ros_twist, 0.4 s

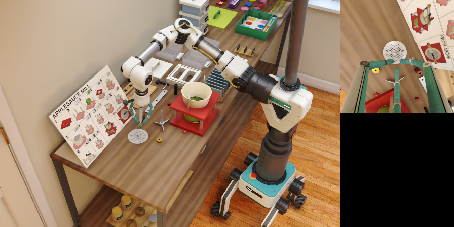R 531 -501 863, 2 -8 -100, -72 -69 4, 22, tips 0 -18 200, 15 9 199, -16 8 199. Base. Camera 1379 442 2119, -54 -48 -69, -67 75 0

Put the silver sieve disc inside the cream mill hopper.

twist: {linear: {x: 0.027, y: -0.007, z: -0.062}, angular: {x: 0.01, y: 0.02, z: 0.02}}
gripper: {position: 0.023}
thumb: {thumb_x: 0.000, thumb_y: 0.000, thumb_z: 0.000}
index: {index_x: 0.000, index_y: 0.000, index_z: 0.000}
middle: {middle_x: 0.000, middle_y: 0.000, middle_z: 0.000}
cmd_vel: {linear: {x: 0.000, y: 0.000}, angular: {z: 0.000}}
